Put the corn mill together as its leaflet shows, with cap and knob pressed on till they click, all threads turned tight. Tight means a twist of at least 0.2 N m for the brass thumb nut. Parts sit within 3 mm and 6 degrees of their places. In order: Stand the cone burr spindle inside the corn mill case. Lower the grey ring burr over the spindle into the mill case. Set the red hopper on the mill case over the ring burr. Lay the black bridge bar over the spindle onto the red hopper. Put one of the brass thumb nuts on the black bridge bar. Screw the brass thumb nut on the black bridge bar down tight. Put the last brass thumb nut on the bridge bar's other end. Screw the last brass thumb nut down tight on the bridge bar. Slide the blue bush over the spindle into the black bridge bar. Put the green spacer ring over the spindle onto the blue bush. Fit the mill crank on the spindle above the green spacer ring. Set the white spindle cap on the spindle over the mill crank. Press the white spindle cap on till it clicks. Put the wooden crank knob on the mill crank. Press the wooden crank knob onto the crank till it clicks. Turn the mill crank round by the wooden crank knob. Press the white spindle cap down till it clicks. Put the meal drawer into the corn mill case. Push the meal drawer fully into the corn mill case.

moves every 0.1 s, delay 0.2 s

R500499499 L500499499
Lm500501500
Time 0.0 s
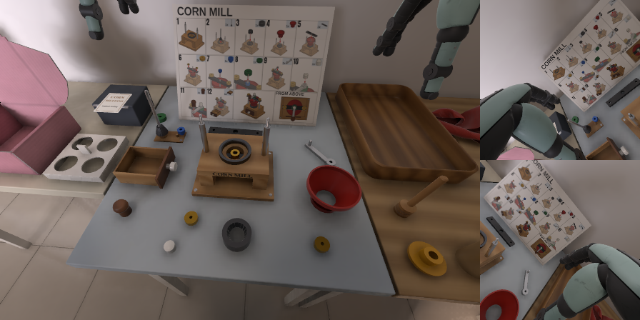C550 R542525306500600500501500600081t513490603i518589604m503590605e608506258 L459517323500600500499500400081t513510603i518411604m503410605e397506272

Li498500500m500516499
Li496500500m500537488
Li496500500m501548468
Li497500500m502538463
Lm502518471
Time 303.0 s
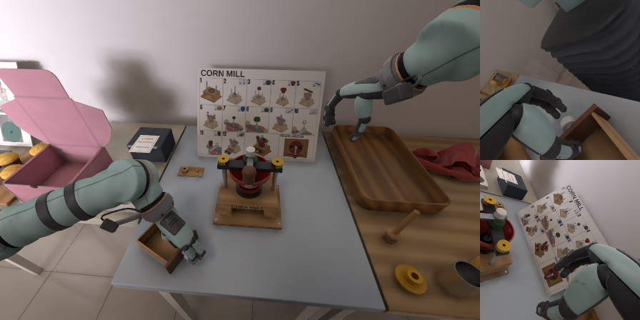C543 R547557334500600500459500591047t513510604i520569606m505569605e607503259 L465612299500600500413500549043t512489604i520433605m505433605e385574276

R456499480500490500500e483490511 L491474516500484500500
R452501478500489500500e479489513 L489474520500482500500
R451503478500488501500e477491516 L489474521500482500500
R452505478500488501500 L490475521500482500500
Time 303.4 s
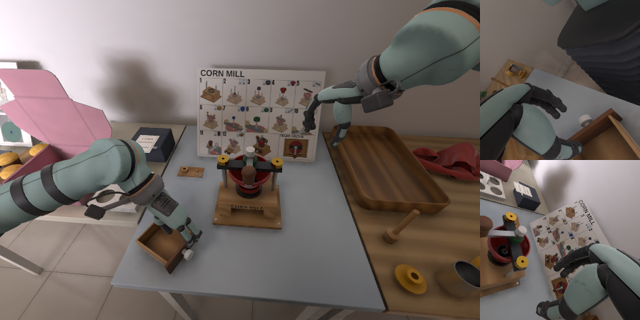C543 R531556327501600500447500585047t513510604i520569606m505569605e600499263 L463601305500600500405499532043t512489604i520433605m505433605e381566275

R453507478500488501500 L490475521501481500500
R452510478500488501500 L489476522501481500500
R452512478500488501500 L489476523500482500500
R454515479500488501500e465498519 L489476522500482500500
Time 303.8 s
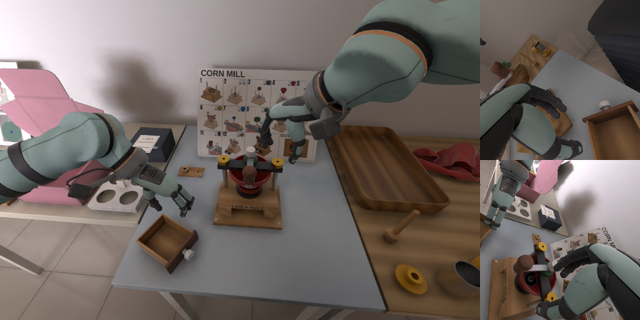C543 R509560318500600500433500574047t513510604i520569606m505569605e588496271 L458591315499600500400499504043t512489604i520433605m505433605e379559274

R456518480500488501500 L489477522501482500500
R457521480500488501500 L489477523501481500500
R459525481500488501500 L489478524500481500500
R463531483500490501500 L490482522500483500500
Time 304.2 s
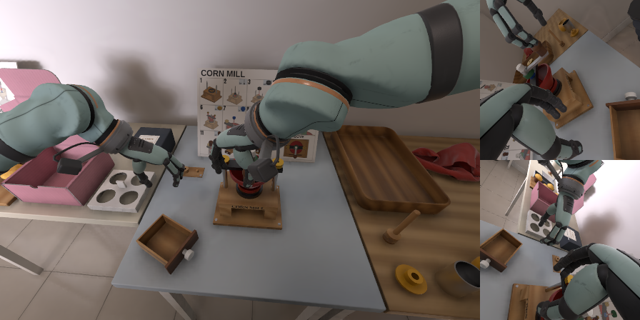C543 R489568309500600500421500561047t513510604i520569606m505569605e572496279 L453581325500600500403500476043t512489604i520433605m505433605e378552274

R466535485500494501500 L491488519501486500500
R471540487 L494492513501490500500
R476544489
R483544492
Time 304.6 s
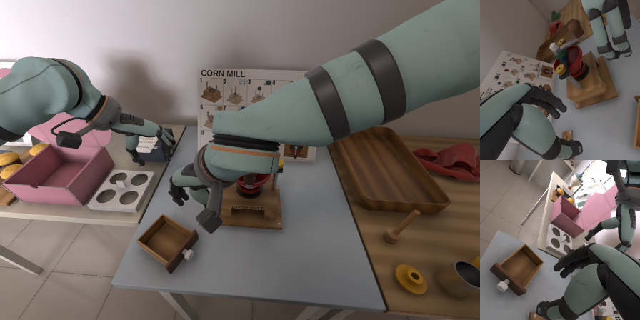C543 R473582302501600500414501551047t513510604i520569606m505569605e555503287 L448575335500600500411500454043t512489604i520433605m505433605e379549274

R490541494
R496534497
R499525498 L501498499
R500515498
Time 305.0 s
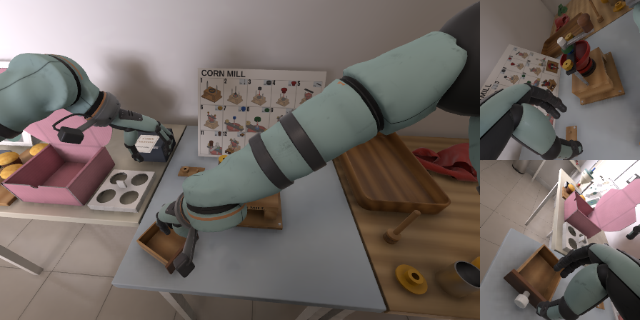C543 R466601299500600500414500551047t513510604i520569606m505569605e547516294 L448574335500600500412500452043t512489604i520433605m505433605e379549274

R501506499
hold
hold
hold
